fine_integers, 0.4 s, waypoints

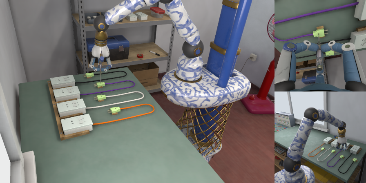R 540 -119 96, 4 -7 -100, 73 -67 8, 8, tips 0 -13 132, 9 5 131, -11 5 131. Base. Camera 831 964 686, -36 -76 -54, -92 40 5
54040,-11856,9624,28001,12274,89,793,0,-1331,13169,918,485,13137,-1101,528,13123,0,0,0

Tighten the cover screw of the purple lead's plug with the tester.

54023,-11860,9497,28165,11825,38,0,-100,249,12130,-272,-434,12133,897,-983,10929,-1,13,1
